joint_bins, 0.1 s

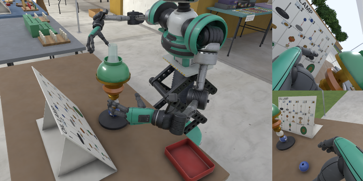R joints 47 71 -33 112 112 -55 16, 475 -169 204, -28 64 -72, 92 40 0, 96, tips 15 -12 123, 21 106 124, 4 106 125, -13 107 122, -28 104 102. L joints 17 15 38 95 94 -81 20, 507 332 181, 17 -99 -1, -99 -17 0, 96, tips 15 12 123, 24 -105 124, 6 -106 125, -10 -40 67, -22 -39 60. Torso joints 202. Base. Camera 712 898 618, -34 -76 -55, -92 38 5

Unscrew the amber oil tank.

128 128 128 128 128 128 128 255 128 131 128 128 125 128 128 125 128 128 125 128 128 126 129 127 126 127 131 127 129 129 255 128 128 128 128 128 128 128 128 128 128 128 128 128 128 128 128 128 128 128
